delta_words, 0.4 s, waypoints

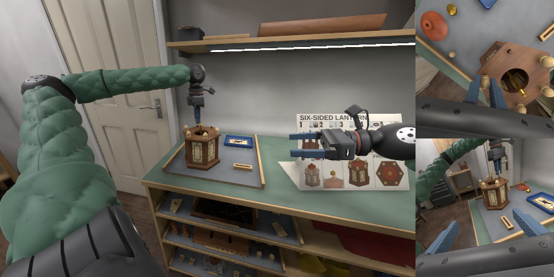R 268 202 380, -86 26 43, 45 0 89, 110. L -52 216 667, 0 100 0, 29 0 -96, 19. Base. Camera 419, 0 43 90, 100 0 0

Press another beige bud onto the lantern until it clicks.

R away 1 tipaway 0 L down 13 near 1 tipaway 0 close 19 B500500500
